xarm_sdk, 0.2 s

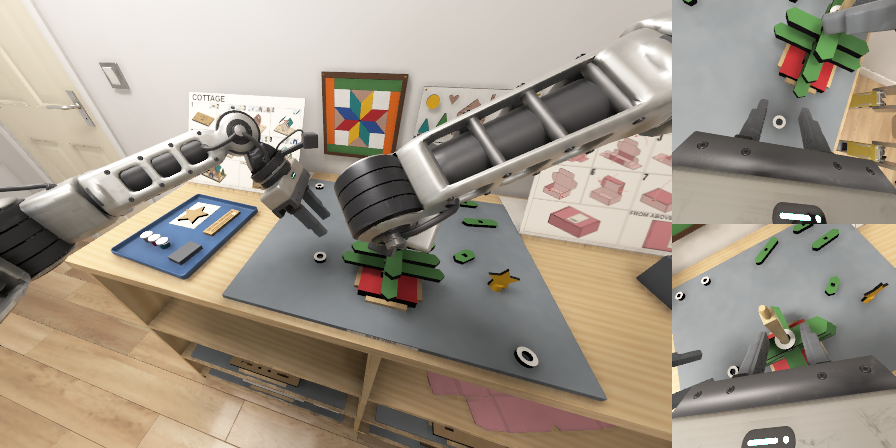R 418 -105 145, 62 -35 -71, -50 -87 0, 44. L 477 34 119, -4 -61 -80, -100 7 0, 44. Base. Head 1 39. Camera 125 1 400, 77 1 -63, 1 -100 0
right.set_servo_cartesian([418.3, -104.6, 145.3, -179.6, -45.1, -30.0])
right.set_gripper_position(339)
left.set_servo_cartesian([476.6, 34.1, 119.1, -179.8, -37.3, -94.3])
left.set_gripper_position(341)
base.move(0.0, 0.0, 0.0)
head.move(0.7, 39.3)

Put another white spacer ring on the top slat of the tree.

right.set_servo_cartesian([417.9, -104.1, 152.9, -180.0, -44.7, -29.7])
head.move(0.8, 39.3)
